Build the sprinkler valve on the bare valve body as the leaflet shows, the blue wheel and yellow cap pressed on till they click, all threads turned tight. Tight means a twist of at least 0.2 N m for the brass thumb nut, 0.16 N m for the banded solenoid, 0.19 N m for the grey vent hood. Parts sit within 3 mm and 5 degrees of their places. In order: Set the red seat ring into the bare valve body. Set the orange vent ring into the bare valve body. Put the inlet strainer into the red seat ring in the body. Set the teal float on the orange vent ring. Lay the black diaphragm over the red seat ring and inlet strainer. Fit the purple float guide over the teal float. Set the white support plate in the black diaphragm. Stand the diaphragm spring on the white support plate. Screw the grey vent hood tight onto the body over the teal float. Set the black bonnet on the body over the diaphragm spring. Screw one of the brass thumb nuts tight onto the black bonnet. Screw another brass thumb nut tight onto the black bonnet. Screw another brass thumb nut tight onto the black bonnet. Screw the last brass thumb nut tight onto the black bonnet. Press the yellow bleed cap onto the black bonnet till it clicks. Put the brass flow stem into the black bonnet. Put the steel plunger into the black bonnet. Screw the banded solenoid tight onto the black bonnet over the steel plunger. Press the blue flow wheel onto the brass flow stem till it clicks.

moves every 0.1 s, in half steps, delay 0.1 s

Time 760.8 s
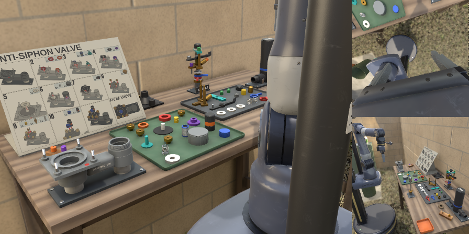C522 R567537447499600500578501562110e544469367

hold
B501497500
B505489500
B510478500
B515467499
B520458499
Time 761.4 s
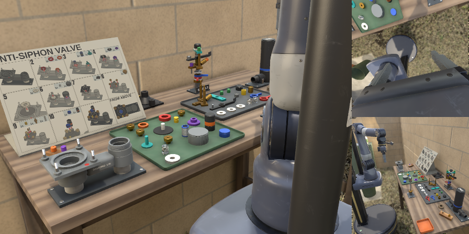C522 R570537453499600500578500562110e546469371

B523451499
B525446499
B526444499
B527443499
B526444499
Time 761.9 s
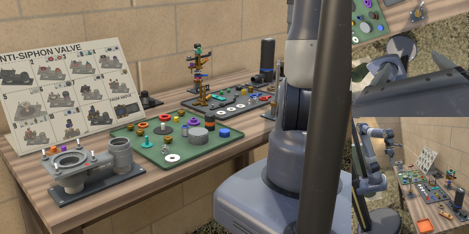C522 R585537482499600500579501562110e560469398

B525447499
B523452499
B519460499
B514468499
B510478500
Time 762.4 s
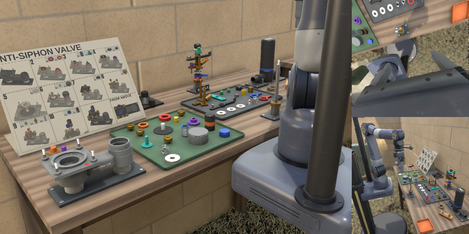C522 R599537508499600500579501561110e574469426

B505489500
hold
hold
hold
hold
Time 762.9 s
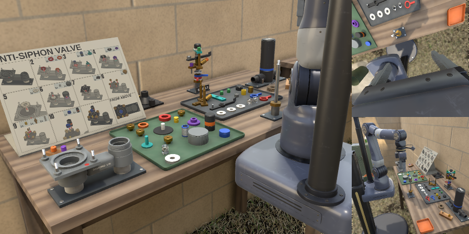C522 R601537512499600500579501561110e577469432

R496502500500500500460
R474506500500500500460
R449512503500500500460
R425518504500500500460
R408524503500500500467
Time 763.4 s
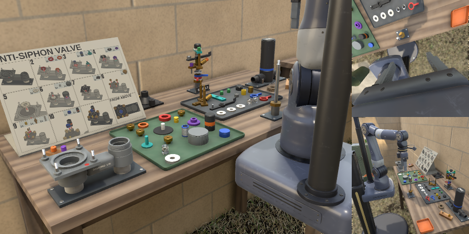C522 R593539512500600500579500561081e577469430

R397526503
R396526505
R396526505
R397526503502500501500
R397532503
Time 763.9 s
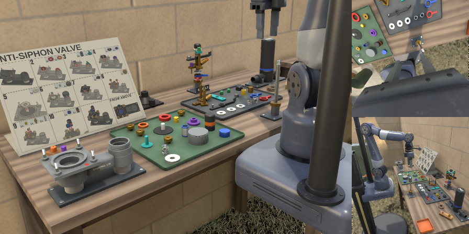C522 R568545513500600500579500561053e581469432

R399536504
R403542505
R403548504
R405552504
R405552504
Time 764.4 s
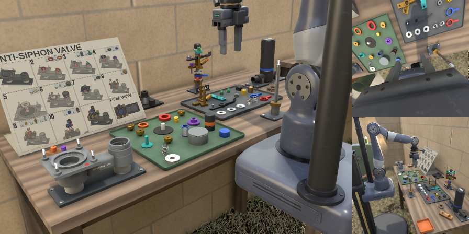C522 R540556514501600500579499561053e578469444

R405552504
R405552504
R405552504
R407552505
R407552505
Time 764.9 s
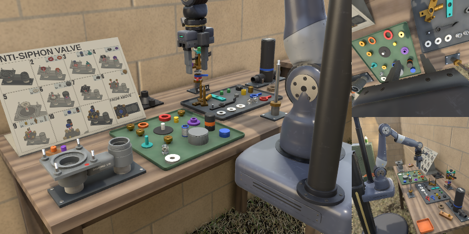C522 R512572515501600500579499561053e563472458

R407550505
R414554504
R429556503
R452548502
R473536502
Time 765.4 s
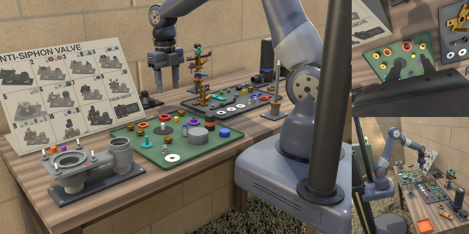C522 R489587515501600500579499561053e545480470

R491518501
R500506500
hold
hold
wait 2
R504496500
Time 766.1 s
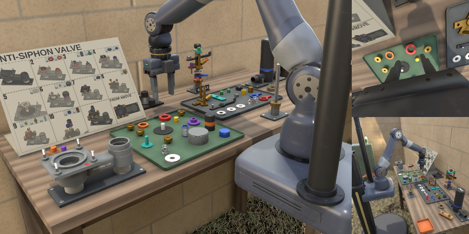C522 R487591516501600500579500561053e541483472

hold
R503498499
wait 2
R501526503
R500552504
R500564506
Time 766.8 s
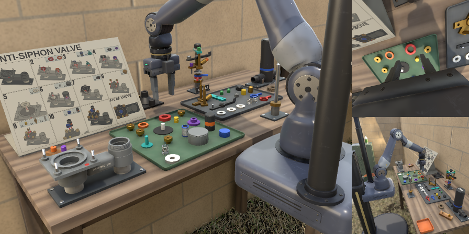C522 R487592516501600500579500561053e540484472

R501562507
R502556505
R501542503
R502520501
R503504499
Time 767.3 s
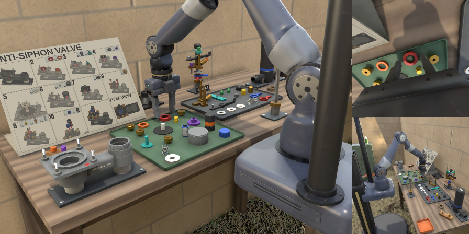C522 R487608517501600500579500561053e534490478

hold
R501498498499500502482
hold
hold
hold
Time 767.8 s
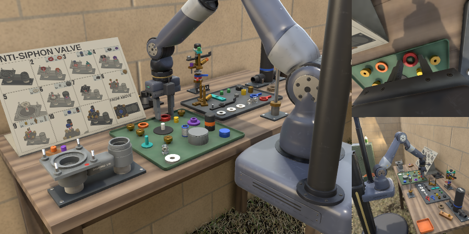C522 R487609517500600500579500561043e533491478

hold
R502498501500500500492
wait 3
R502474496
R499450491
R485448463
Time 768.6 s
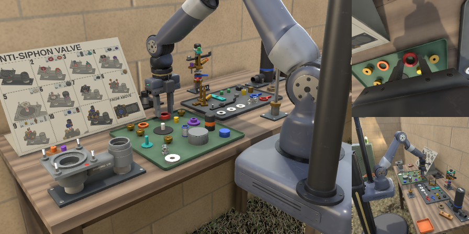C522 R487605517500600500579500561040e534490478

R469458433
R461466415
R460470408
R458474407
R458476407
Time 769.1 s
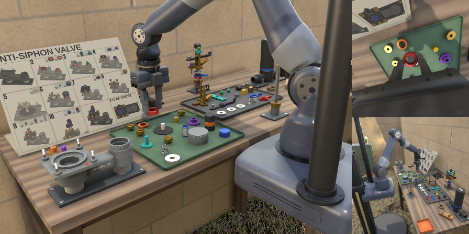C522 R477595497500600500579500561040e535484466

R457474409499500502500
R457474409
R459474410
R459476410
R458474407
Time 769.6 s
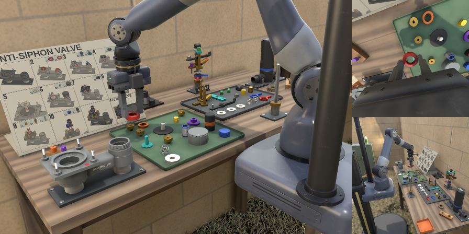C522 R465589472500600500579500561040e533482454

R458474407
R459474410
R459474410
R459474410
R457474409
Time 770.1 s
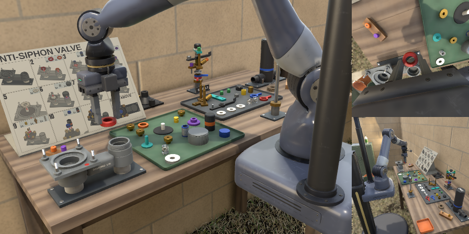C522 R453582446500600500579500561040e529484444

R457476409
R459476410
R463478416
R467486424
R476510447
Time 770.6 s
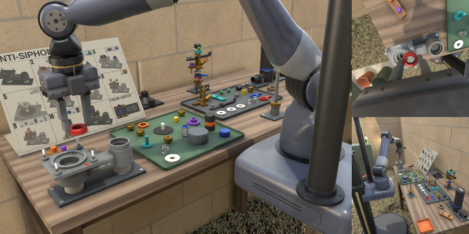C522 R441576422500600500579500561040e522489433

R488530471
R496536490
R501534498
R502520501
hold
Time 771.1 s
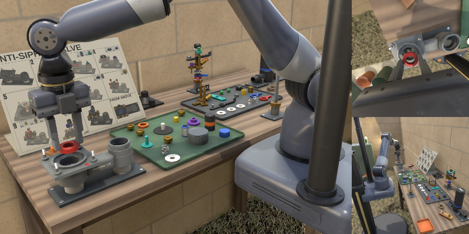C522 R438584416500600500579500561040e517494430

hold
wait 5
R497514501
R495528502
R495528502
R499520502
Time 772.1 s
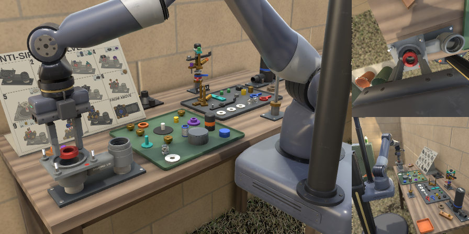C522 R437587416500600500579500561040e515496429

R502512501
hold
hold
hold
R502498501500500500510
R502498501500500500506
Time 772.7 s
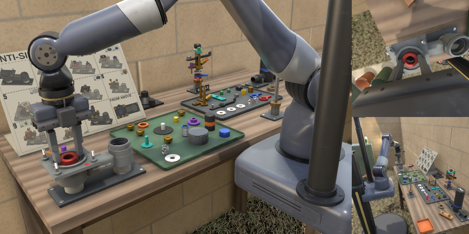C522 R437590416500600500579500561040e514497429

hold
hold
hold
hold
R505472504
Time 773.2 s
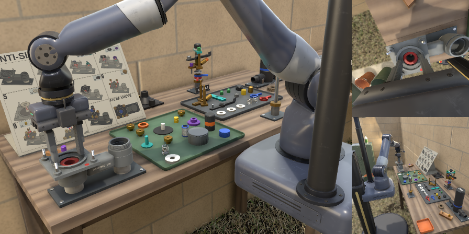C522 R437590416500600500579500561046e514497429

R507450514
R517454544
R530472575
R536486592
R538498598502500501493
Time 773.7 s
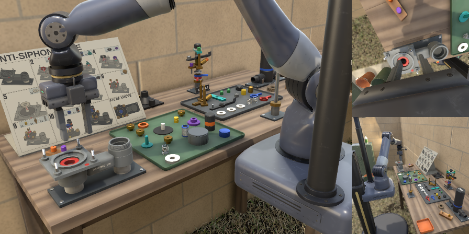C522 R441582428500600500579500561046e519491434

R539510600
R538518598
R536526597
R537530595
R537530595
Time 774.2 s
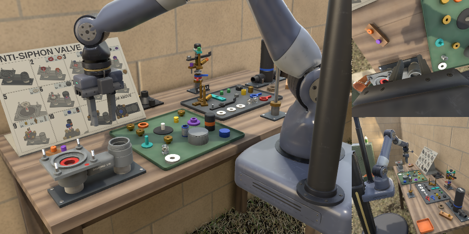C522 R451586455500600500579500561039e525486445

R537530593
R538532596
R535532594
R537532595
R537532595
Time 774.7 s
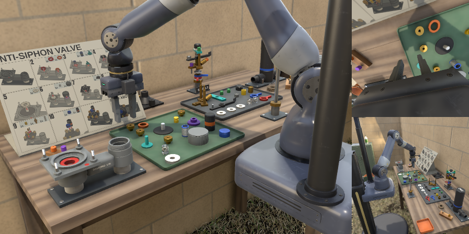C522 R461595481499600500579500561039e527487457

R535530588
R532528580
R526522563
R517516542
R509508519500500500500
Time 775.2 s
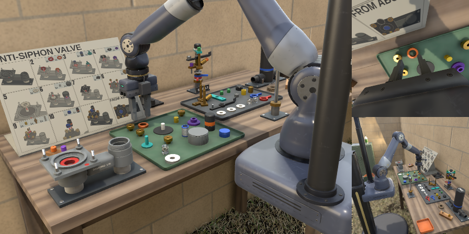C522 R469603501499600500579500561039e527491469

hold
hold
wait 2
R502514501
R501528503
R502530501
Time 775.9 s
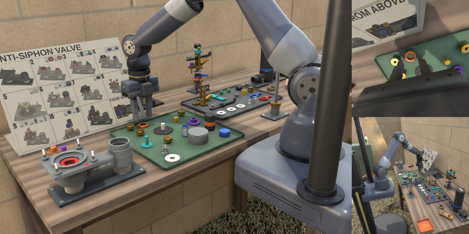C522 R470605504499600500579500561039e526492471

R500522500
R503512499
hold
hold
R502498501500500500489
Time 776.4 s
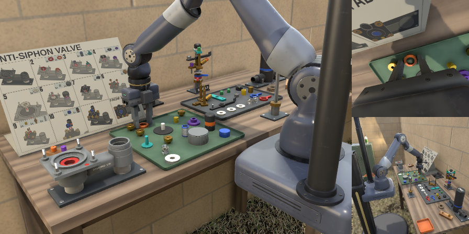C522 R470611504500600500579500561039e524494472

hold
hold
hold
hold
R503500499500500500493
R503500499500500500504
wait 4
R501472498
R500446489
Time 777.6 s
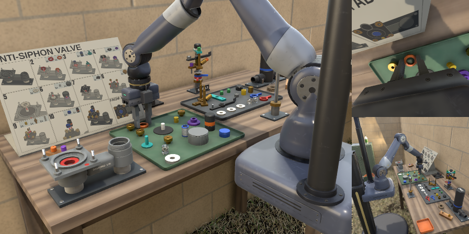C522 R470611504500600500579500561033e524494472

R499440456
R494452420
R491460401
R491464395
R491466395
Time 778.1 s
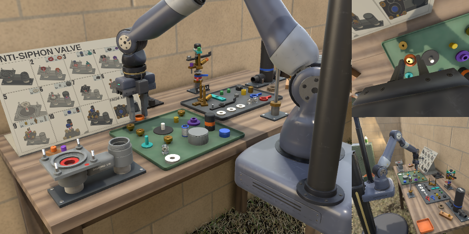C522 R468598489500600500579500561033e529486462

R491466395
R491466395
R491466397
R491466397
R491466397
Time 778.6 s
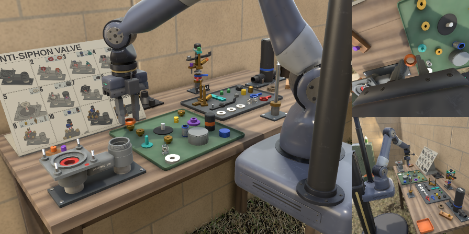C522 R465589460500600500579500561033e534481448

R491472406
R493480417
R496502446
R499520471
R501518492
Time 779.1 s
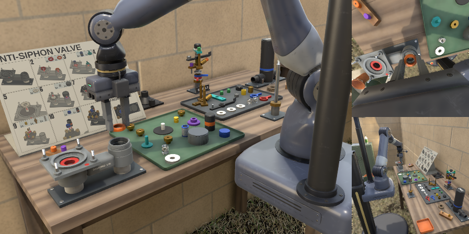C522 R462583436500600500579500561033e535480439

hold
hold
hold
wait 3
R500500500
hold
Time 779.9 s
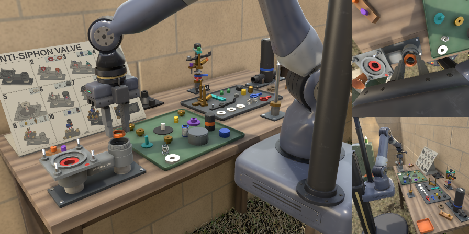C522 R462586435500600500579500561033e533481438

hold
hold
R502510501
R502520501
R502520501
R502514501
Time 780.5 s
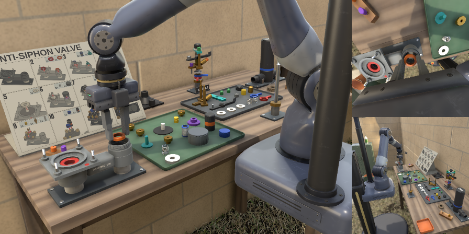C522 R462588435500600500579500561033e532482438

R502508501
hold
hold
hold
R502498501500500500510
R502498501500500500506
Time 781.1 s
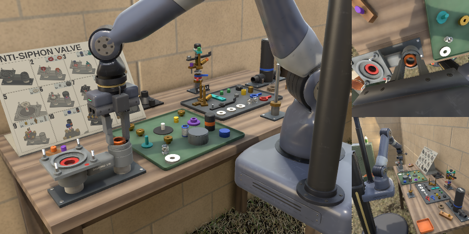C522 R462591435500600500579500561033e531482438

hold
hold
hold
hold
hold
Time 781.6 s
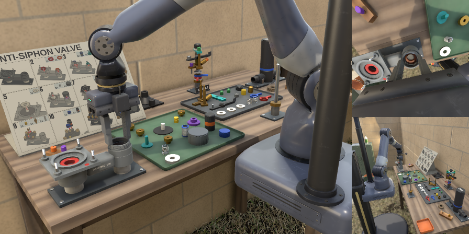C522 R462590435500600500579500561039e531482438

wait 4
R511482511
R522468524
R543478548
R559498567
R567510579
R569516580500500500495
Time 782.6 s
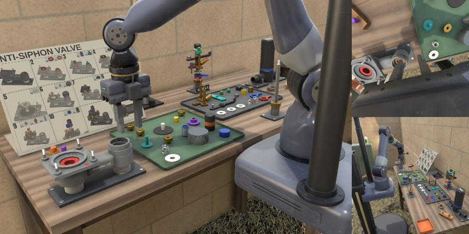C522 R470587445500600500579500561039e539478442

R568520578
R569524580
R569526580
R569524578
R565524574
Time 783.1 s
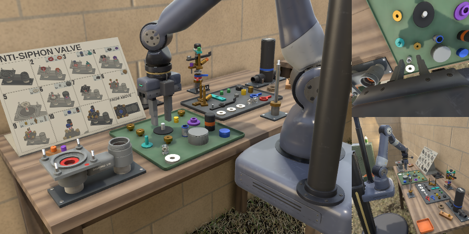C522 R487592465500600499579501561034e547475450

R560522570
R545516553
R531510534
R515506517
hold
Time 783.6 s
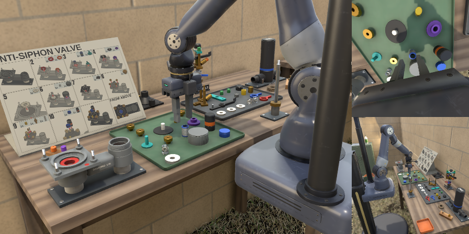C522 R503598483500600499579501561034e551474456

hold
hold
hold
R502514501
R504530502
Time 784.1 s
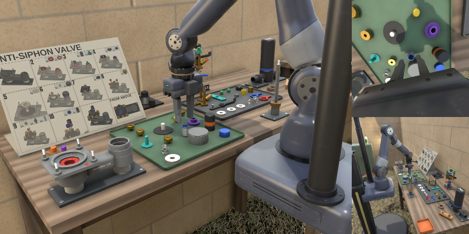C522 R503598483500600500579500561034e551475457

R504534502
R502528501
R500514500
hold
hold
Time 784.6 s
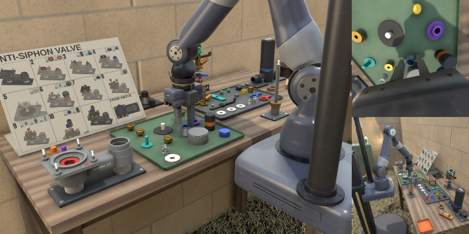C522 R503605483500600500579500561034e546477460

R502498501500500500482
hold
R502500501
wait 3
R501476498500500500492
R496450494
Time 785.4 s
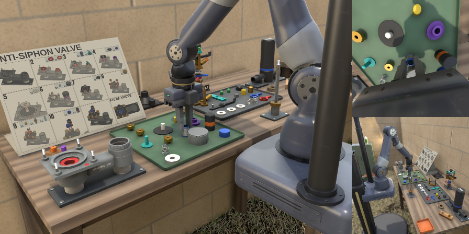C522 R503605483500600500579500561021e546477460

R481436479
R463442459
R446454441
R435468432
R430478428
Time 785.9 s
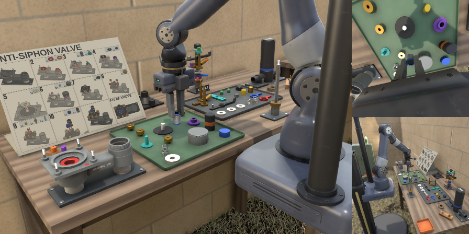C522 R495591475500600500579500561021e551474452

R432480429
R432478429499500502500
R432476429
R433476427
R432478429
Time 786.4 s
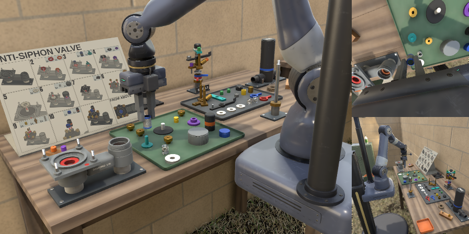C522 R475585455500600500579499561021e543476446

R434478430
R434478430
R432476429
R432476429
R434478430
